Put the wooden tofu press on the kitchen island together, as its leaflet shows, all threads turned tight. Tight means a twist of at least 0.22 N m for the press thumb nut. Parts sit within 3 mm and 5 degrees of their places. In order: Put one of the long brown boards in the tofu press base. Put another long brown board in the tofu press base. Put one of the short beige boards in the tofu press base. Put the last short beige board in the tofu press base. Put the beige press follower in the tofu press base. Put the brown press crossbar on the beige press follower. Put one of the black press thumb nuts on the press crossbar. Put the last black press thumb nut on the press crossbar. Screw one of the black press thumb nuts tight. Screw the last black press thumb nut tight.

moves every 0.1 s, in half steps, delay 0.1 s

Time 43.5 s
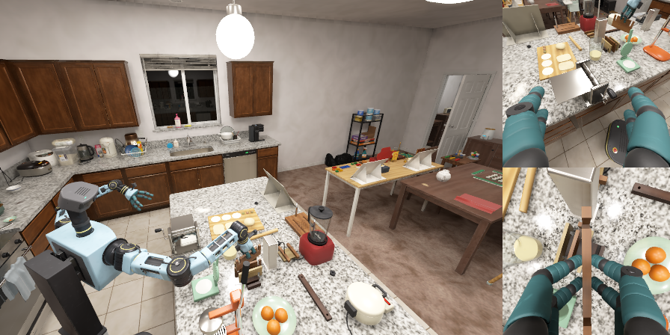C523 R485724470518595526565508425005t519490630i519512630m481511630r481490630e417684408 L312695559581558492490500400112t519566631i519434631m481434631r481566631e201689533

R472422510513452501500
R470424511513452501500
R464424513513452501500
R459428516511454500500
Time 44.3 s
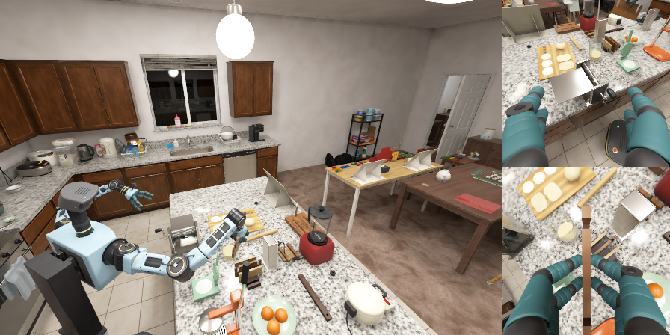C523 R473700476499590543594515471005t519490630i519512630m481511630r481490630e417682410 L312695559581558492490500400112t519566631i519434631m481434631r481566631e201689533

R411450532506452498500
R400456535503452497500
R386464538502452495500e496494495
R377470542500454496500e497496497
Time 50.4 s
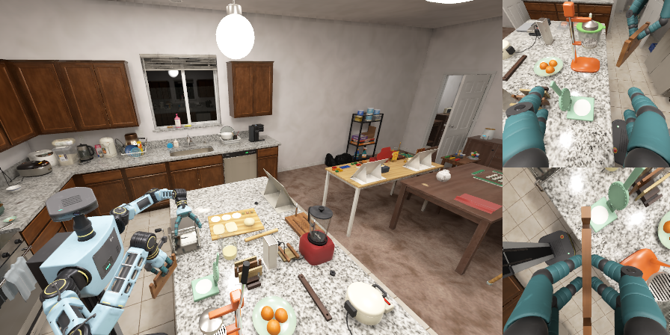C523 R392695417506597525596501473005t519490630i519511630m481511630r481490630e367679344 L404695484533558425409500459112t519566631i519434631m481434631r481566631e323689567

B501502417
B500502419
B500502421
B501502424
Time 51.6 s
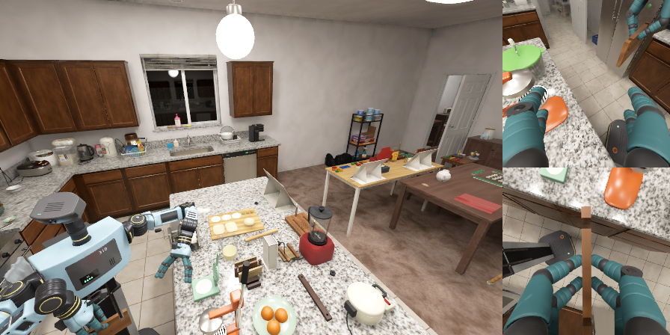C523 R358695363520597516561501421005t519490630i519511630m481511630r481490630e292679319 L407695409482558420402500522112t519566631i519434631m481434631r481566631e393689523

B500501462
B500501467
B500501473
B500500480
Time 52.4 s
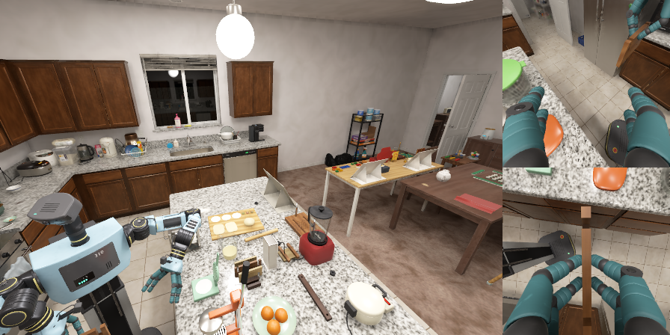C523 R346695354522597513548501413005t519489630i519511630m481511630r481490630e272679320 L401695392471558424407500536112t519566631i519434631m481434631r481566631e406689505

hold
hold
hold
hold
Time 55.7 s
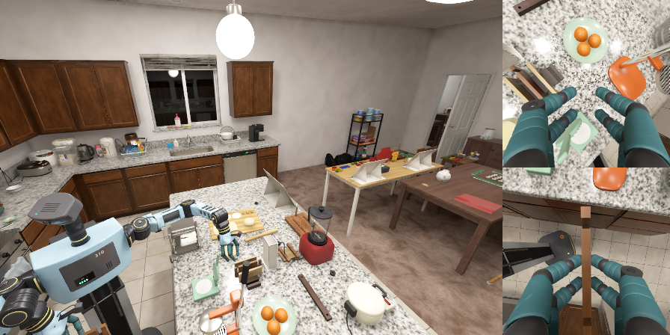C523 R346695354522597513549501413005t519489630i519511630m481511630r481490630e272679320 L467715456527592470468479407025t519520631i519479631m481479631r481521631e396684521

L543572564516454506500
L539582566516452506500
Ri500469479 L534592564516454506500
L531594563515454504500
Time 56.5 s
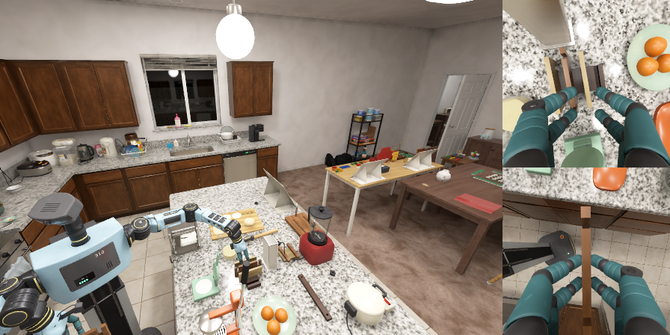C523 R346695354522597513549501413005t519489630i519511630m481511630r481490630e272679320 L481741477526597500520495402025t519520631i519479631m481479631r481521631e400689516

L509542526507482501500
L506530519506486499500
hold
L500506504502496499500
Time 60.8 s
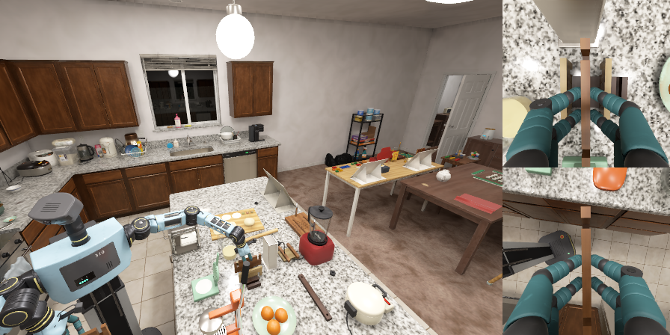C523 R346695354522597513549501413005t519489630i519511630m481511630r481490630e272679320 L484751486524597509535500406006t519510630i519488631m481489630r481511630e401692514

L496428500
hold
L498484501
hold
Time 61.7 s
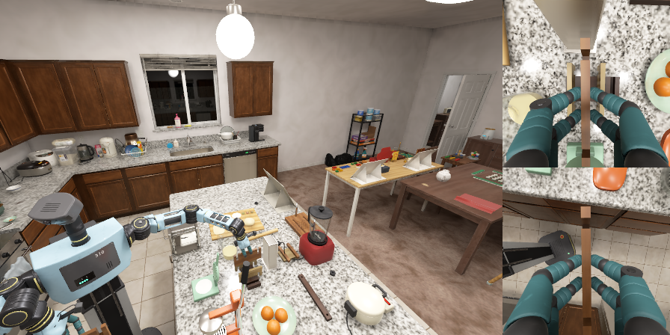C523 R346695354522597513549501413005t519489630i519511630m481511630r481490630e272679320 L484740486524597509535500406006t519510630i519488631m481489630r481511630e401689514

L488426462487500495500
L486410454484500494500
L486396447482500495500
L485386441482500493500
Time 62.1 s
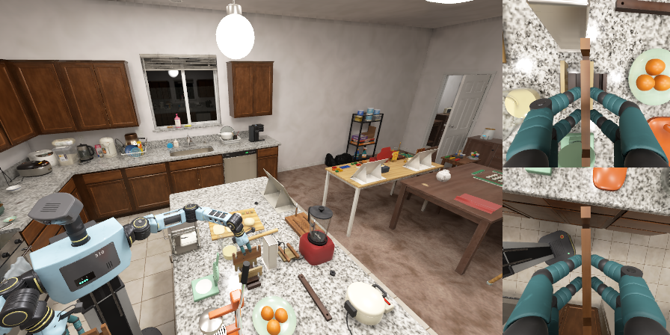C523 R346695354522597513549501413005t519489630i519511630m481511630r481490630e272679320 L482727479527596501535491407006t519510630i519488631m481489630r481511630e401687514

L483380435479500492500
L480378433479500492500
L478378433477498492500
L475384437479500492500
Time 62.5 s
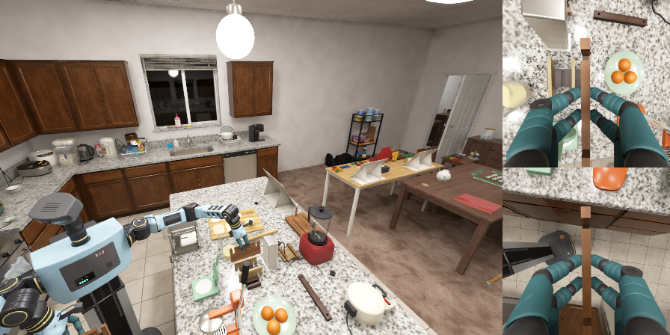C523 R346695354522597513549501413005t519489630i519511630m481511630r481490630e272679320 L481710470531595492535481408006t519510630i519488631m481489630r481511630e403685512

L470396441480500494500
L463414449482500495500
L458432457485500496500
L457452466489500496500
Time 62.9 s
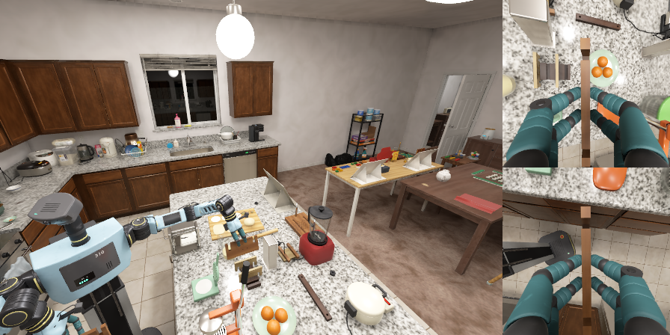C523 R346695354522597513549501413005t519489630i519511630m481511630r481490630e272679320 L477693459534592481534469411006t519510630i519488631m481489630r481511630e405682508

L461466475491500495500
L472480486
L483490492496500500500
Rt500516493i500469480m500468478
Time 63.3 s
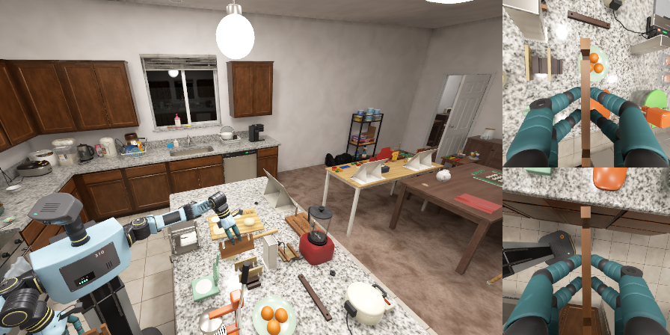C523 R346695354522597513549501413005t519489630i519511630m481511630r481490630e272679320 L471686454537590476533463413006t519510630i519488631m481489630r481511630e404681509

L496498500t500482491i500529482m500528483
hold
hold
hold
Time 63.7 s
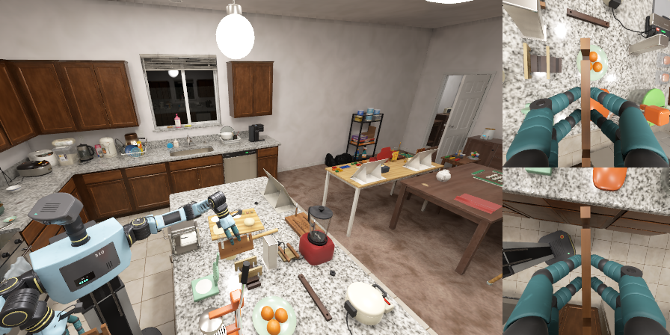C523 R346695354522597513549501413005t519489630i519511630m481511630r481489630e272679320 L470686454536590475534463413005t519510630i519488630m481489630r481511630e404681509

hold
Ri500470480m500469479r500529481
L496498502
hold
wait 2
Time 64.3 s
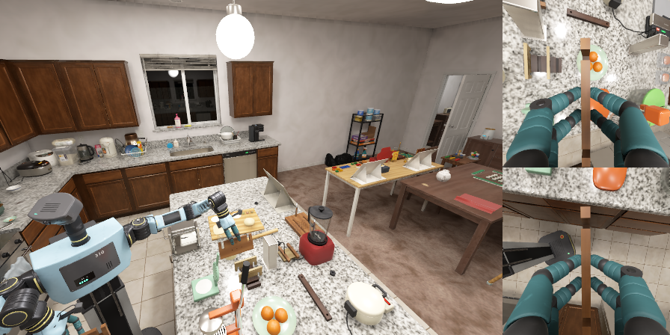C523 R346695354522597513549501413005t519489631i519511630m481511630r481489630e272679320 L470686454536590475534463413005t519510630i519488630m481489630r481511630e404681509

B497501500
B493502499
B490503498
B487504498
B483506498
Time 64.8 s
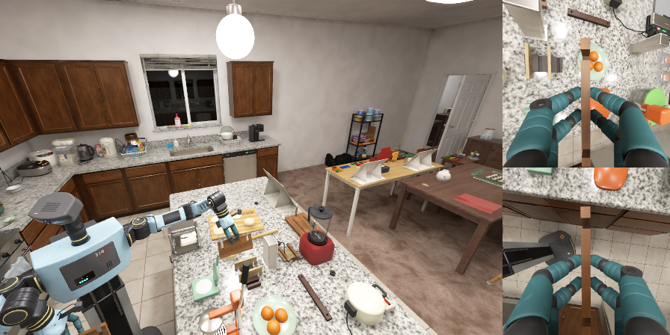C523 R345695356522597513548501412005t519489631i519511630m481511630r481489630e270679322 L469686456536590475533463413005t519510630i519488630m481489630r481511630e403681511

B480507497
B477508497
B474508497
B471510496
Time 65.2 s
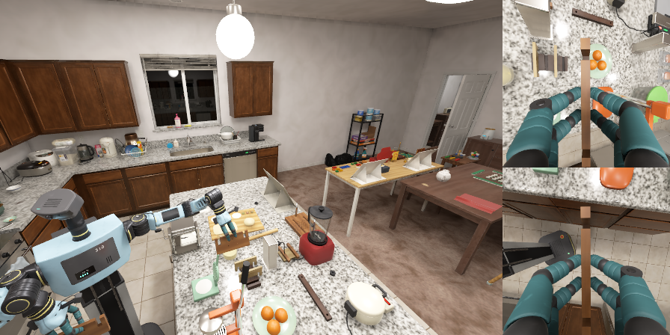C523 R339695363522597513548501412005t519489631i519511630m481511630r481489630e265679330 L464686462536590475533463413005t519510630i519488630m481489630r481511630e399681518

B468511495
L494496502 B464512495
B461512495
B459514494
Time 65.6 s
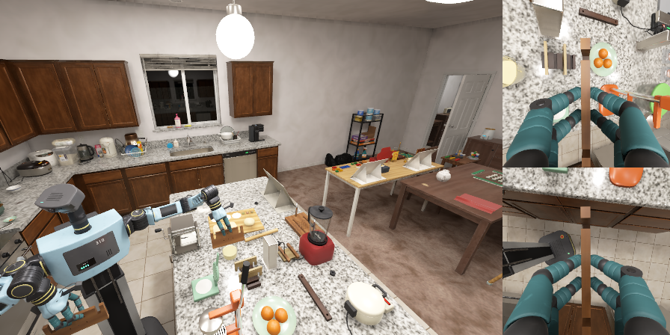C523 R331695375522597513546501411005t519489631i519511630m481511630r481489630e256679343 L457686472536590475531463413005t519510630i519488630m481489630r481511630e392681529

B456515494
B453516494
Rt500517492i500471481 B451516493
B449517493
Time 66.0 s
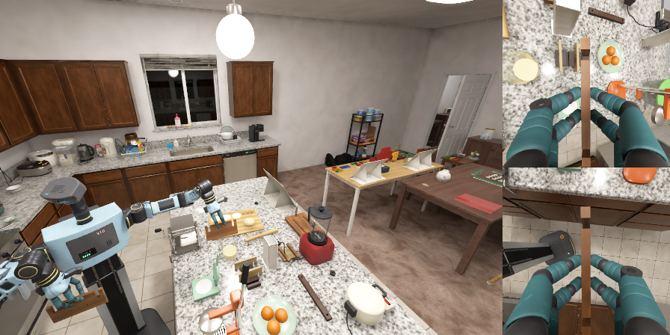C523 R319695392523597512545501411005t519489631i519511630m481511630r481489630e244679361 L448686486535590474530463412005t519510630i519488630m481489630r481511630e384681545

B446518493
B443519492
B442519492
B440520492
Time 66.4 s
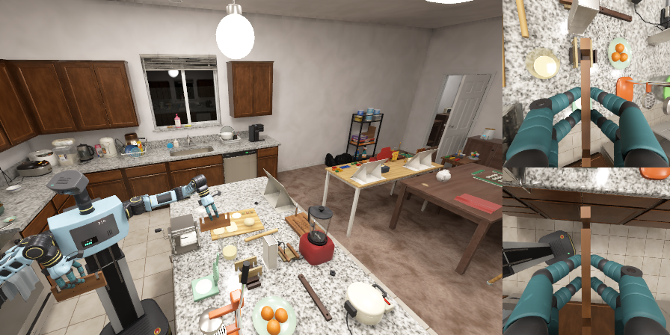C523 R306695412523597512543501410005t519489630i519511630m481511630r481489630e230679383 L436686504535590473528463411005t519510630i519488630m481489630r481511630e374681564

B438521491
B436522491
B434522491
B433522491
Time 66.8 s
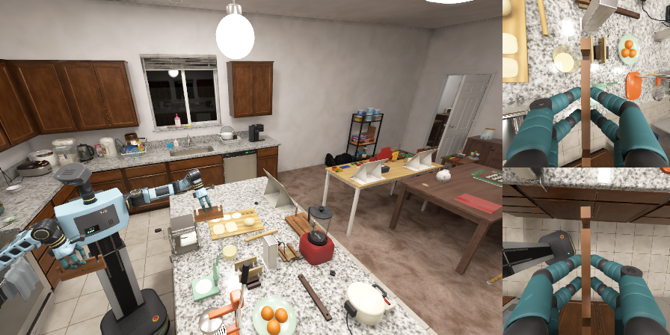C523 R291695436523597511540501409005t519489630i519511630m481511630r481489630e214679409 L423686525534590472526463411005t519510630i519488630m481489630r481511630e362681586

B432523491
B431523491
B430524490
B429524490
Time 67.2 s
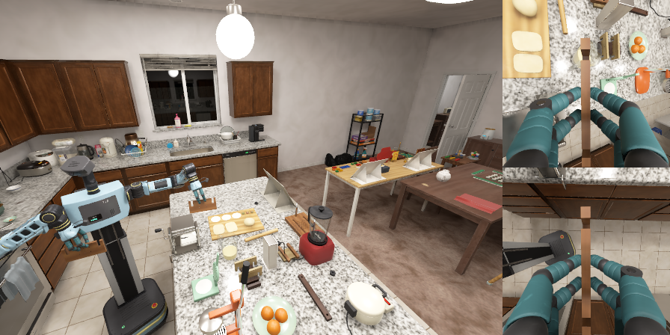C523 R275695463524597510538501407005t519489630i519511630m481511630r481489630e198679438 L410686548533590471523463410005t519510630i519488630m481489630r481511630e351681611

B428524490
B427524490
B427525490
B427525490
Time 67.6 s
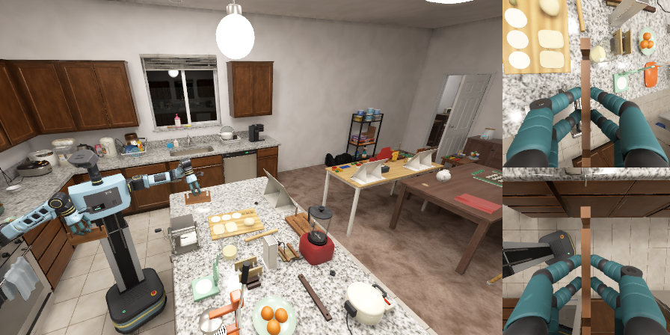C523 R259695492524597510535501406005t519489630i519511630m481511630r481489630e181679469 L396686573532590470520463409005t519510630i519488630m481489630r481511630e339681637

B427525490
B427524490
B428524490
B428524490
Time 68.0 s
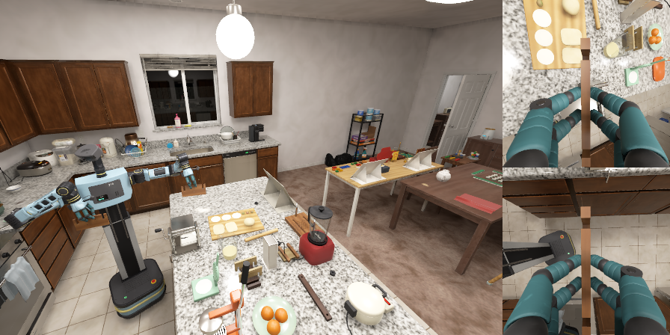C523 R244695522524597509532501405005t519489630i519511630m481511630r481489630e165679502 L383686598531590469518463409005t519510630i519488630m481489630r481511630e328681664

B428524490
B429524490
B430524490
Lt500483492i500530481 B431524490
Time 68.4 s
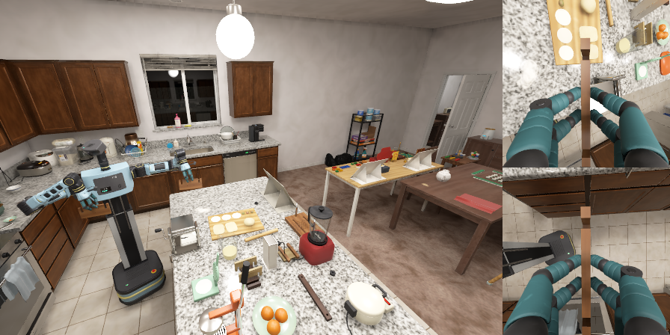C523 R229695552524597508529501404005t519489630i519511630m481511630r481489630e150679534 L371686624530590468515463408005t519510630i519488630m481489630r481511630e318681691

B432523491
B433522491
B435522491
B437521491
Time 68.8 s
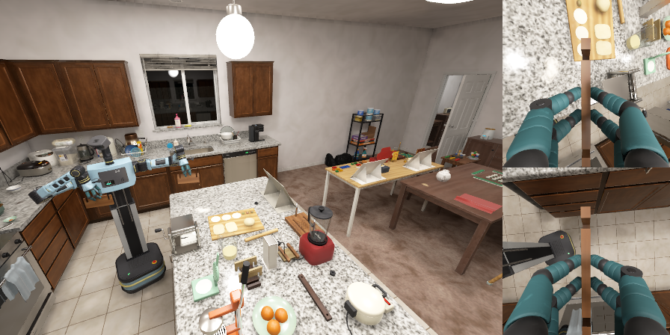C523 R217695580525597507527501404005t519489630i519511630m481511630r481489630e137679565 L361686649529590467512463408006t519510630i519489630m481489630r481511630e309681717

B438520492
B440520492
B442520492
B444519492
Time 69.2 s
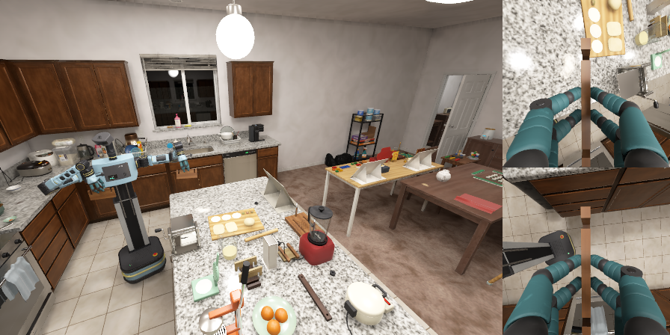C523 R206695607525597507524501403005t519489630i519511630m481511630r481489630e126679593 L352686671529590467510463408006t519510630i519489630m481489630r481511630e302681741

Li500529482m500527483r500475486 B446518493
B449517493
B451516493
B454515493
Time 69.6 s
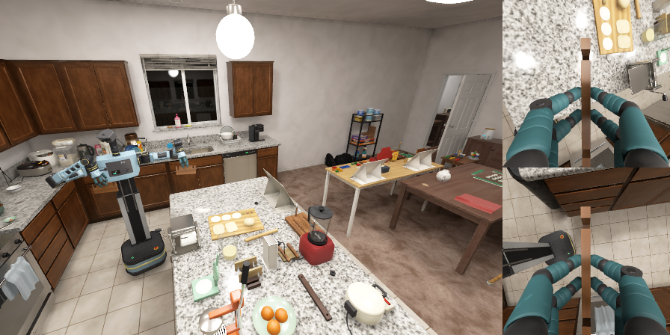C523 R197695630525597506522501402005t519489630i519511630m481511630r481489630e117679618 L344686691528590466508463408006t519510630i519488630m481489630r481511630e296681762

Rm500470480r500530480 B457515494
B459514495
B462513495
B465511495
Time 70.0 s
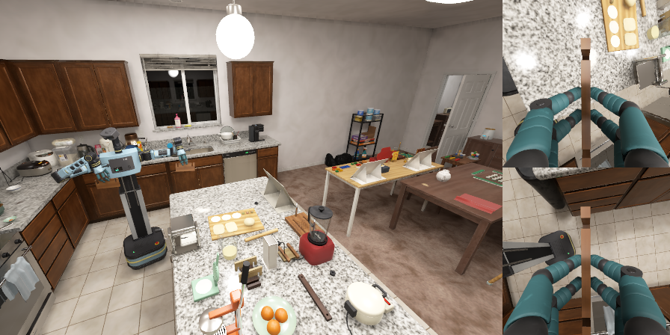C523 R190695649525597506520501402005t519489630i519511630m481511630r481489630e110679639 L339686707527590466506463407006t519510630i519488630m481489630r481511630e292681780

B468510495
B471509496
B474509497
B478508497
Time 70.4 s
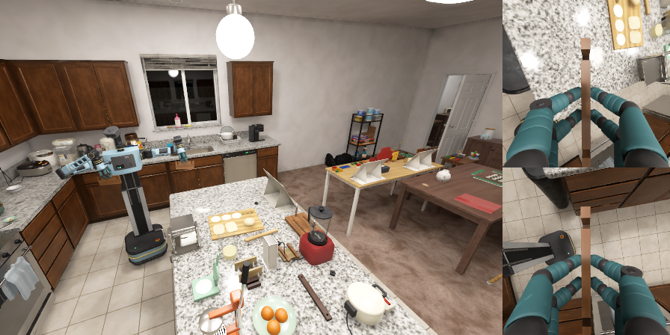C523 R185695663525597505519501402005t519489630i519511630m481511630r481489630e105679654 L334686720527590465505463407006t519510630i519488630m481489630r481511630e289681792

B481506497
B484505498
B487504498
B491503499
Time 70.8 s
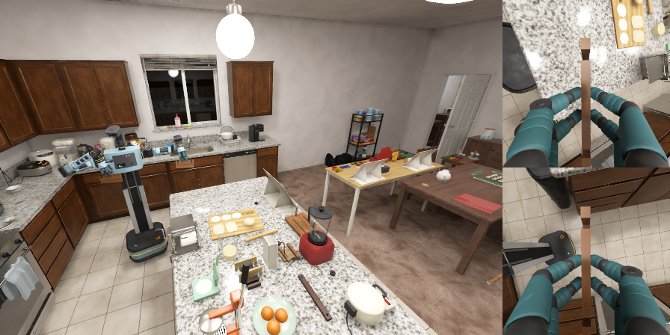C523 R183695673525597505518501402005t519489630i519511630m481511630r481489630e101679665 L332686728526590465504463407006t519510630i519488630m481489630r481511630e287681801

B494502499
hold
B498503500
B497508500
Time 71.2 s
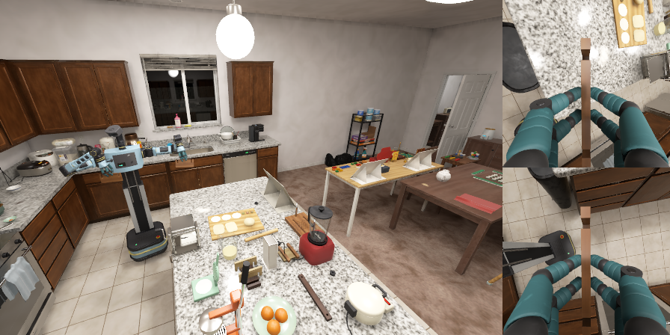C523 R182695675525597505518501402005t519489630i519511630m481511630r481489630e101679666 L331686729526590465504463407006t519510630i519488630m481489630r481511630e287681803

B494514499
B491520498
B487526498
B484532498
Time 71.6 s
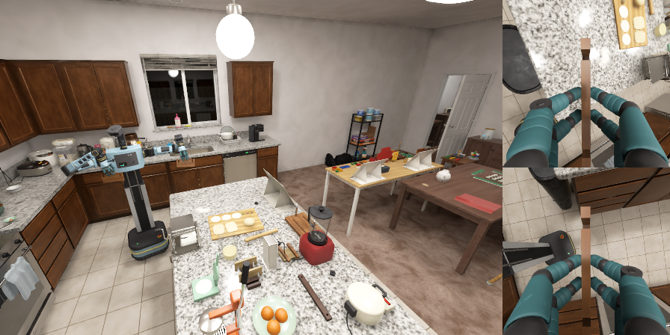C523 R184695679525597505517501402005t519489630i519511630m481511630r481489630e104679671 L334686733526590465503463407006t519510630i519488630m481489630r481511630e290681808

B482537498
B480542497
B478546497
B476551497
